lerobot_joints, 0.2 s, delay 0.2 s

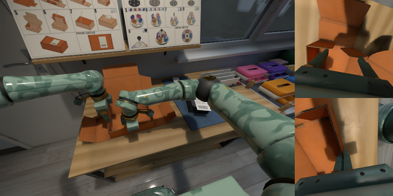R joints 88 15 -94 102 -137 102 146, 430 -10 57, 1 1 -100, -100 -1 -1, 3. L joints 106 24 -109 90 118 -86 2, 536 110 98, 3 1 -100, 100 3 3, 90. Torso joints 253. Base. Head -14 46. Camera 178 -20 529, 68 -17 -72, -25 -97 0
{"right_j1.pos": 87.5, "right_j2.pos": 15.5, "right_j3.pos": -94.1, "right_j4.pos": 102.3, "right_j5.pos": -137.3, "right_j6.pos": 102.1, "right_j7.pos": 145.8, "right_grip.pos": 2, "left_j1.pos": 106.2, "left_j2.pos": 24.4, "left_j3.pos": -108.9, "left_j4.pos": 90.2, "left_j5.pos": 118.0, "left_j6.pos": -86.4, "left_j7.pos": 1.6, "left_grip.pos": 81, "t1.pos": 253.1, "forward.pos": 0.0, "left.pos": 0.0, "turn_left.pos": 0.0, "pan.pos": -14.3, "tilt.pos": 45.9}

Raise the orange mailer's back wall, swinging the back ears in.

{"right_j1.pos": 86.5, "right_j2.pos": 15.4, "right_j3.pos": -94.5, "right_j4.pos": 101.3, "right_j5.pos": -137.4, "right_j6.pos": 101.6, "right_j7.pos": 146.2, "right_grip.pos": 0, "left_j1.pos": 105.7, "left_j2.pos": 25.8, "left_j3.pos": -109.9, "left_j4.pos": 95.1, "left_j5.pos": 117.0, "left_j6.pos": -85.4, "left_j7.pos": 4.7, "left_grip.pos": 69, "t1.pos": 251.9, "forward.pos": 0.0, "left.pos": -0.1, "turn_left.pos": 0.0, "pan.pos": -14.3, "tilt.pos": 45.9}
